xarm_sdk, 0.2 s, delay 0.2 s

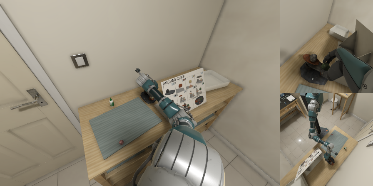R 390 -681 127, 28 -21 -94, -48 -88 5, 24, tips 15 25 124, 24 63 125, 6 67 125, -11 43 56, -22 41 51. Base. Head -57 41. Camera 97 -77 671, 41 -63 -66, -84 -54 0
arm.set_servo_cartesian([389.7, -680.5, 127.4, 176.8, -20.0, -27.7])
arm.set_gripper_position(216)
arm.move_thumb(15.4, 25.5, 123.9)
arm.move_index(24.1, 62.5, 125.2)
arm.move_middle(5.8, 67.1, 125.2)
arm.move_ring(-10.6, 42.8, 55.9)
arm.move_little(-22.0, 41.5, 51.4)
base.move(0.0, 0.0, 0.0)
head.move(-57.3, 41.3)

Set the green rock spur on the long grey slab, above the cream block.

arm.set_servo_cartesian([374.5, -697.7, 94.4, 176.7, -19.7, -35.4])
arm.set_gripper_position(83)
arm.move_thumb(16.2, 41.1, 119.5)
arm.move_index(22.8, 55.6, 123.2)
arm.move_middle(5.6, 57.7, 122.1)
arm.move_ring(-10.8, 43.0, 55.5)
arm.move_little(-21.4, 41.0, 51.8)
base.move(0.1, -0.2, 0.0)
head.move(-57.2, 41.2)
